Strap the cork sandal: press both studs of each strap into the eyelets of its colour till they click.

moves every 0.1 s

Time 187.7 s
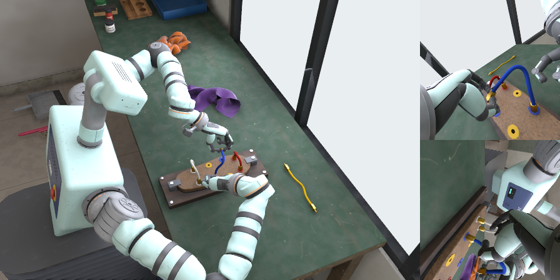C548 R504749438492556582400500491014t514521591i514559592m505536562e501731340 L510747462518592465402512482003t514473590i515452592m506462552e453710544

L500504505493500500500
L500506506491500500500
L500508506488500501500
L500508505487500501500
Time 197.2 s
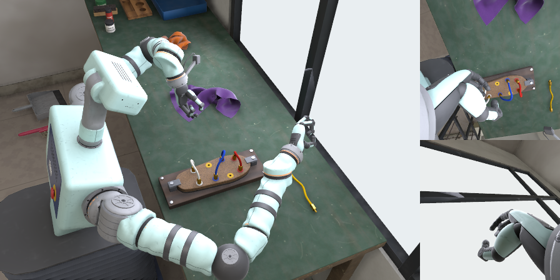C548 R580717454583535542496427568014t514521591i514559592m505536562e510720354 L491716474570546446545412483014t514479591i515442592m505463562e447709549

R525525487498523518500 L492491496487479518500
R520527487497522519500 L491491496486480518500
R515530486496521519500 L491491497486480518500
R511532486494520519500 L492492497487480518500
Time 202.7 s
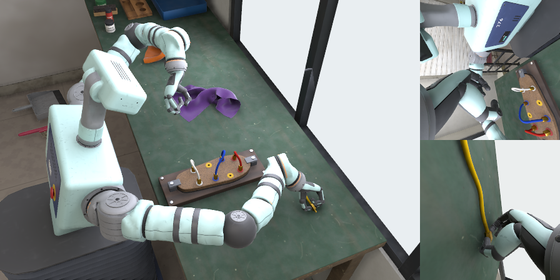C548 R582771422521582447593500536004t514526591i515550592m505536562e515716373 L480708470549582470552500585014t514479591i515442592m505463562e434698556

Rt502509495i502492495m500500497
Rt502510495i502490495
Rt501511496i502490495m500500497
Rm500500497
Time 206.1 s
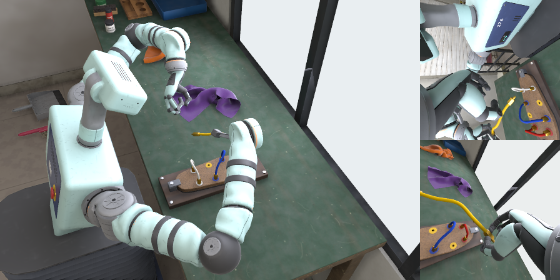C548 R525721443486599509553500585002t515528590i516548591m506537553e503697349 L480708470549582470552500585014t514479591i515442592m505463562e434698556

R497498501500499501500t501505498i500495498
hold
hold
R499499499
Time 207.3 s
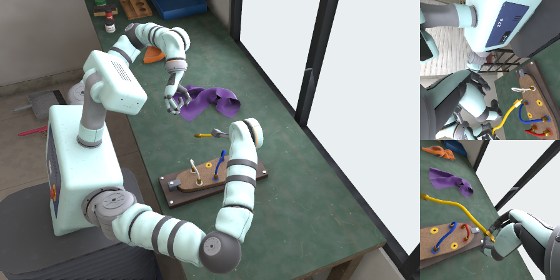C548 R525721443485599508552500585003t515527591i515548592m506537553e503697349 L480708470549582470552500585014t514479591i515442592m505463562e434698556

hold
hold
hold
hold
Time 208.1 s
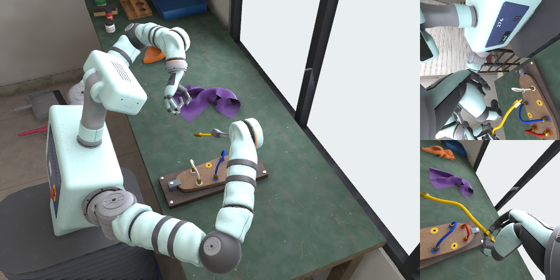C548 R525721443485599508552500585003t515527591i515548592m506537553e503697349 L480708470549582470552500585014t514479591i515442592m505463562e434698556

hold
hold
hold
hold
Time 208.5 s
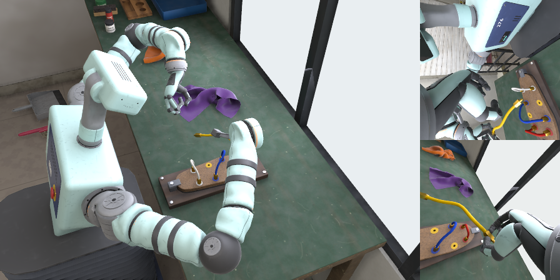C548 R525721443485599508552500585003t515527591i515548592m506537553e503697349 L480708470549582470552500585014t514479591i515442592m505463562e434698556

L501501499500501501500t499505500i499496500
L504505498499502502500t499506500i499494500
L509512497497504505500
L515519496495506508500
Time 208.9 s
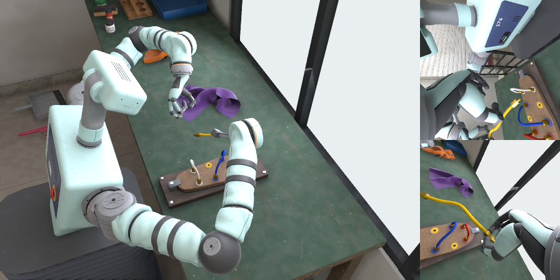C548 R525721443485599508552500585003t515527591i515548592m506537553e503697349 L483712469543584465556506583022t513485591i514436592m505463562e437701555

L517523495494507509500
L517522495495506508500
L511515496497504505500
L505507497498502503500
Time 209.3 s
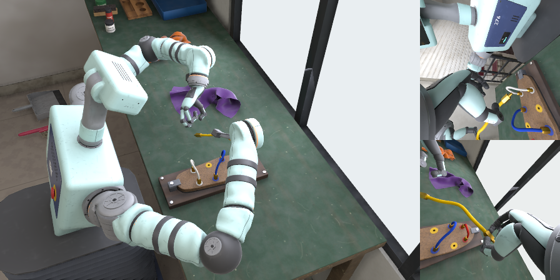C548 R525721443485599508552500585003t515527591i515548592m506537553e503697349 L489720467531585457561517577023t513485591i514436592m505463562e444709551

L500502499499501501500
hold
hold
hold
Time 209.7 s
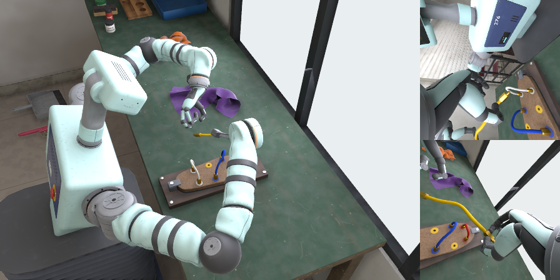C548 R525721443485599508552500585003t515527591i515548592m506537553e503697349 L489721467530585456562518577023t513485591i514436592m505463562e445710551

hold
hold
hold
hold
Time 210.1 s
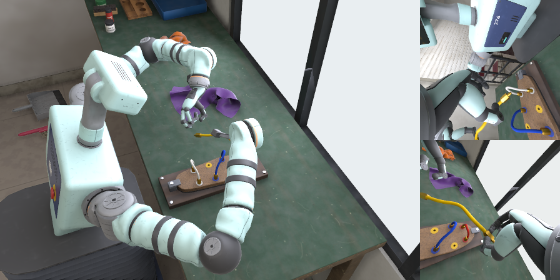C548 R525721443485599508552500585003t515527591i515548592m506537553e503697349 L490721467530585456562518577023t513485591i514436592m505463562e445710551

L499499500
hold
hold
L499500499
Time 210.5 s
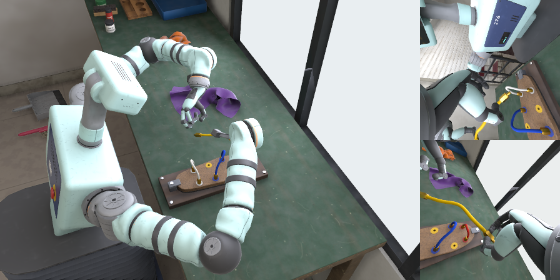C548 R525721443485599508552500585003t515527591i515548592m506537553e503697349 L490721467530585456562518577023t513485591i514436592m505463562e445710551

L500502498
L501507497
L502512495500501500500
L502513494
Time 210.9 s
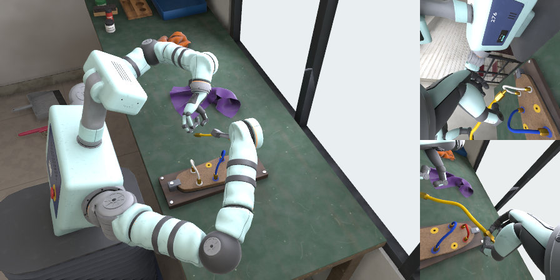C548 R525721443485599508552500585003t515527591i515548592m506537553e503697349 L491724465530585456562518576023t513485591i514436592m505463562e446711550

L502513494t500498500i500503500
L502510495t500495500i500505500
L501506496
L500503498i501505500
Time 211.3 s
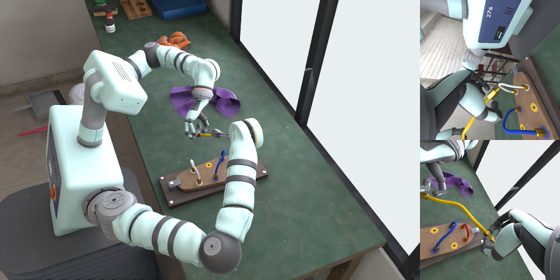C548 R525721443485599508552500585003t515527591i515548592m506537553e503697349 L492730463529585456562518576017t513481591i514440592m505463562e448714549

L500501499t501498500i501505500
Lt501498500
Lt501498500i500503500
Lt500497500i500504500
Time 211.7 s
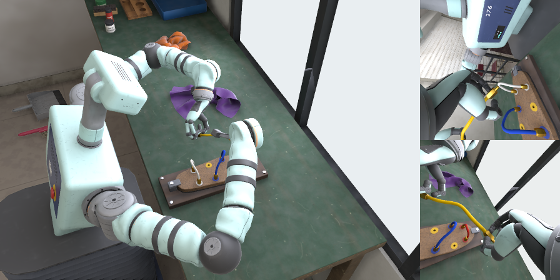C548 R525721443485599508552500585003t515527591i515548592m506537553e503697349 L492730463529585456562518576012t514479591i515445592m505463562e448714549

Lt500497500i500505500
Lt500496500i500505500
Li500505500
Lt500497500i501505500
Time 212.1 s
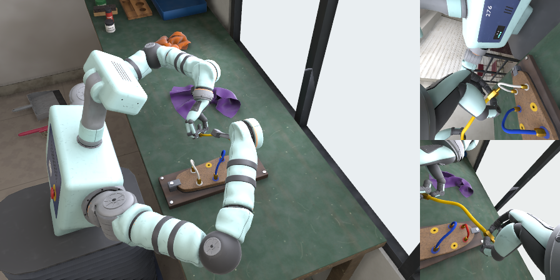C548 R525721443485599508552500585003t515527591i515548592m506537553e503697349 L492730463529585456562518576006t514475591i515450592m505463562e448714549

Lt500497500i501505500
Lt500501499i500501499
Lt500499498i500502498m500500499
Lt501496497i501504496m500500497
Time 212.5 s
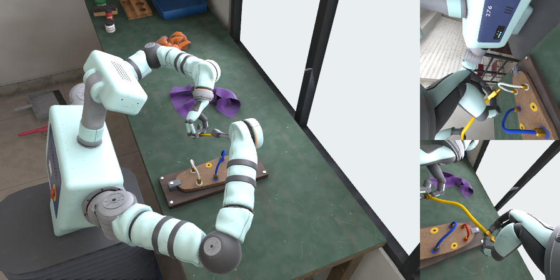C548 R525721443485599508552500585003t515527591i515548592m506537553e503697349 L492730463529585456562518576005t514475590i515452592m505463562e448714549

Lt501494497i501505497
Lm500500497
Lt500495499i501506498m500500497
hold
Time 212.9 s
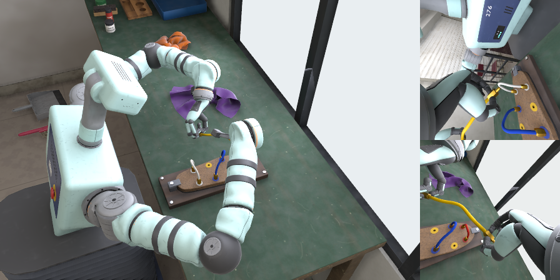C548 R525721443485599508552500585003t515527591i515548592m506537553e503697349 L492730463529585456562518576003t515473590i516453592m505463558e448714549

Lt500495499m500500497
hold
hold
Li501506496m500500498
R499498500501500501500 Lt501491496i501509494
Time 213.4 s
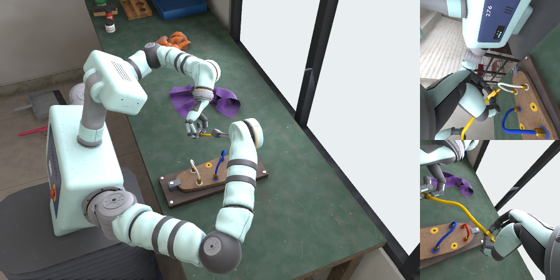C548 R525721443485599509552500585003t515527591i515548592m506537553e503697349 L492730463529585456562518576003t515473590i516453592m505463555e448714549

R499499500502500502500 L498499500499500499500t501489495i502511493m500499498
R499501500504500506500 L498498500498500498500t501488495i502512493
R498503500506500511500 L499497500498500496500
R499505500509500514500 L499497499497500495500i502512493
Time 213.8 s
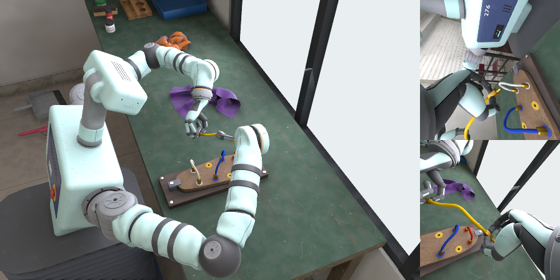C548 R524722443476596514552500586003t515527591i515548592m506537553e503699348 L492730463532583454563518576002t515472590i517453592m505462553e447715550

R499507500511500517500 L499497499497500494500
R499507500511500518500 L500496500496500494500
R498507501512501518500 L500496500496500494500
R497508501511502516500 L500498499497501494500
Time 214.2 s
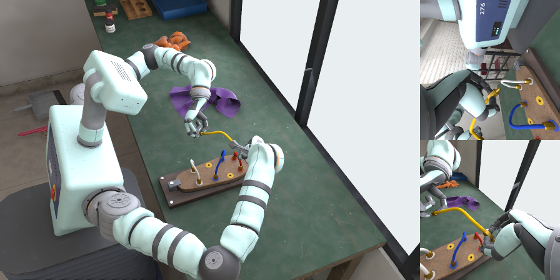C548 R523726444450581532553499585003t515527591i515548592m506537553e503706344 L493729462540576449564516575002t514472590i516453592m505462553e445717551

R496508501508504513500 L501500498497502494500
R494507502506506509500e497505494 L503502497497502494500
R492507504504509505500 L504504496498503494500
R491506505502511502500 L505505496499504494500
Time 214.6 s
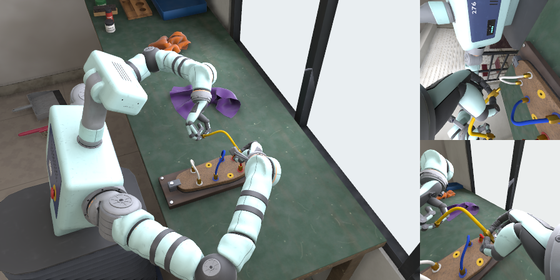C548 R521730445446572544562499578003t515527591i516548592m506537553e501708341 L495730461544571445569513571002t514472590i516453592m505462553e446720551

R491507504501512502500 L505505496499504494500
R491507504501512502500 L506505495499504493500
R491507505501511501500 L506506495500505493500
R490506505501511501500 L506506495500505494500
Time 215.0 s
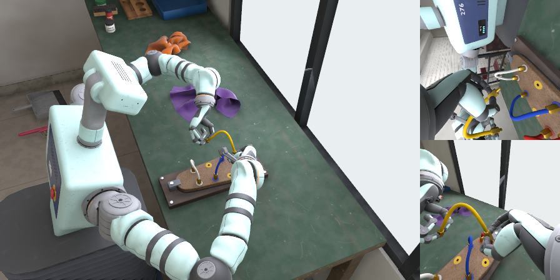C548 R518733448453569554575499566003t515527591i516548591m506537553e498706338 L498733459547566441575506566002t514472590i516453592m505462553e448722549

R490506505501512501500 L506506496499504494500
R491506505502511501500 L505505496499504494500t502490496i502512492
R492505504502510502500 L504504496499503495500
R493503503501508501500 L503503497500502496500
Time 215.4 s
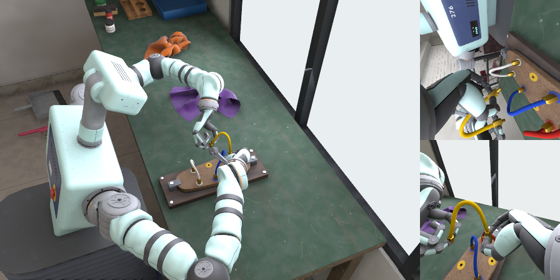C548 R515736450460567563585500553003t515527591i516548592m506537553e497704337 L501736457549561437578501562002t515472590i517453592m505462553e450725547

R495502502500505500500 L502502498500502498500
L500500499500501499500
hold
hold
hold
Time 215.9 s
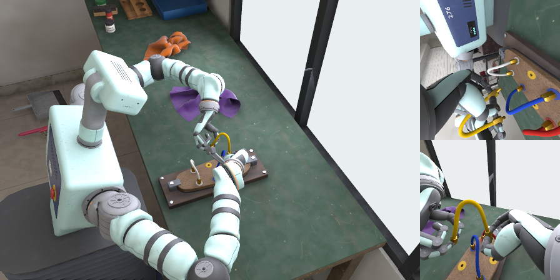C548 R514737450462567564586500551003t515527591i516548592m506537553e497704337 L502736456549560437579500561002t515472590i517453592m505462553e451725546

hold
L499500500503500502500
L499501500506500505500t501492497i501510494
L500502499509500507500i501509494
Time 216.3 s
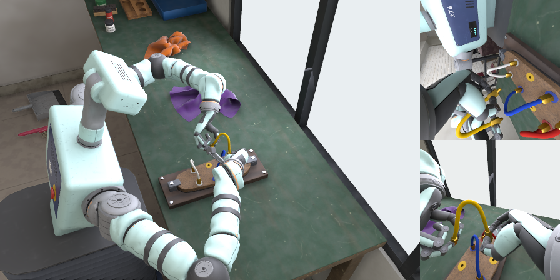C548 R514737450462567564586500551003t515527591i516548592m506537553e497704337 L502737456546566441579500561002t515473590i516453592m505462553e452723546

L499504499511500508500t501493498i501509495
L499504499511500508500i501508495
L499503499509500507500t501494498
hold
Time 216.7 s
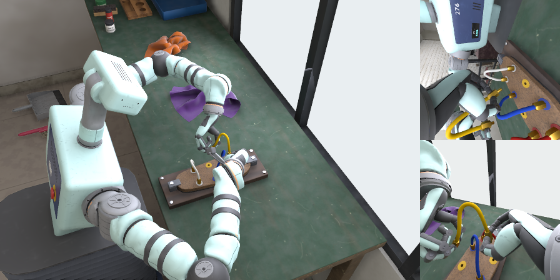C548 R514737450462567564586500551003t515527591i516548592m506537553e497704337 L501740456538578451579500561003t516473591i515453592m505462553e455717542

hold
Lt500494498i502507496
R498498501
Lt500493497i502508494
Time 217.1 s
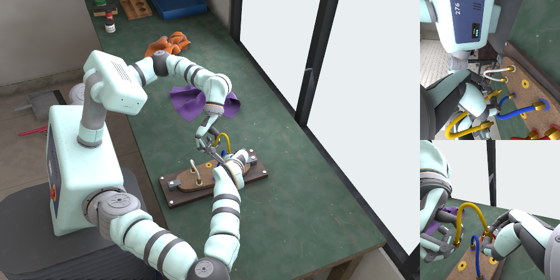C548 R514737450462567564586500551003t515527591i516548591m506537553e497704337 L501740456538578451579500561003t516473591i517453592m505462553e456717541

R498500501 L499500500t500489495i501512492
R499502501 L499501500i501512492
R499505500501500501500 L498504501499500499500t500488495i501513492
R499508500 L498507501497500498500t501488495
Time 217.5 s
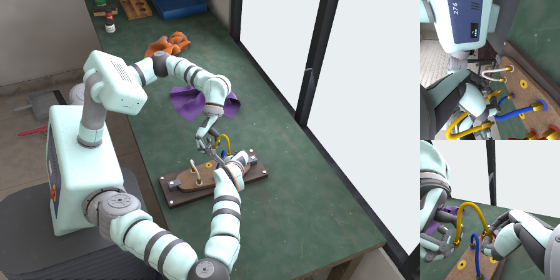C548 R514739450462566564586500551003t515527591i516548591m506537553e497705337 L501741456538578451579500561003t516473591i516453592m505462553e455718542

R499511500501500501500 L498509501495500496500
R499513500502500501500 L497510501493500494500
R499513500503500501500 L497510501492500494500
R499513500503500502500 L498510501492501494500
